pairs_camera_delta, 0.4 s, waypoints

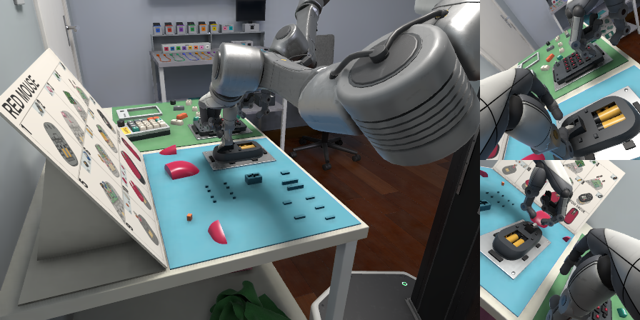R 30 -116 937, -11 94 32, -86 7 -51, 20, tips 16 26 122, 17 76 123, 7 47 80, -11 43 71. L -43 -49 807, -1 84 54, 45 48 -75, 4, tips 17 -36 122, 19 -66 124, 7 -47 79, -10 -43 70. Base. Camera 363, 0 -90 -44

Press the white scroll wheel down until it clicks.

R: position x=+0 y=+0 z=-1 grip=+1 thumb thumb_x=+0 thumb_y=+0 thumb_z=+0 index index_x=+0 index_y=+0 index_z=+0 middle middle_x=-1 middle_y=+0 middle_z=+0 ring ring_x=+0 ring_y=+0 ring_z=-1 | L: position x=-2 y=-9 z=+5 grip=+14 thumb thumb_x=-2 thumb_y=+11 thumb_z=+0 index index_x=-2 index_y=-11 index_z=+0 middle middle_x=+0 middle_y=+0 middle_z=+0 ring ring_x=+0 ring_y=+0 ring_z=+0 | base forward=+0 left=+0 turn_left=+0.0
